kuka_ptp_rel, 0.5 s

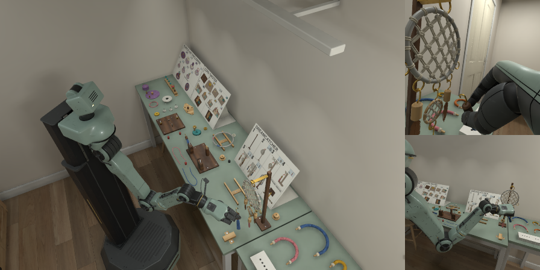R joints -4 18 118 -2 -64 32, 742 75 225, 60 33 -73, 79 -38 48, 5, tips 21 38 149, 21 71 151, 8 53 80, -14 50 72. Torso joints 541. Base. Camera 1050 -619 1519, -39 60 -70, 87 49 -7

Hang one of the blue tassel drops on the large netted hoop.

PTP_REL {A1 3.35, A2 10.56, A3 -13.36, A4 5.91, A5 1.39, A6 14.13}
GRIP(0.0)
SET_thumb({thumb_x -0.7, thumb_y 0.1, thumb_z -0.9})
SET_ring({ring_x 0.0, ring_y 1.0, ring_z -0.9})
